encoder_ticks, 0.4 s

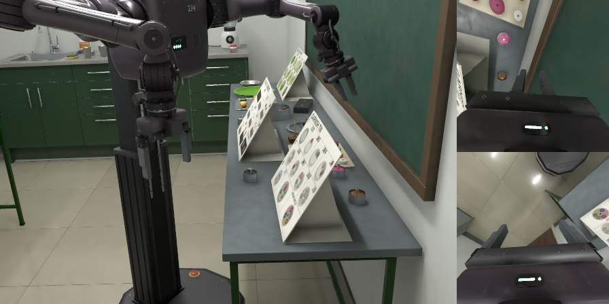R joints -31 105 21 126 -73 3 139, 360 -348 304, 1 -1 -100, 9 100 0, 110. L joints 96 78 -102 110 -73 -23 77, 491 425 311, 34 24 -91, 59 70 40, 29. Torso joints 864. Base. Camera 1034 -1024 684, -56 75 -35, 81 58 -4
1692,3244,2291,3486,1215,2082,3631,110,3143,2939,882,3296,1219,1782,2927,29,864,0,0,2048

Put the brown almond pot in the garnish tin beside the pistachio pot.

1692,3246,2292,3489,1215,2082,3636,110,3143,2943,882,3297,1222,1782,2923,29,864,18,-87,1945
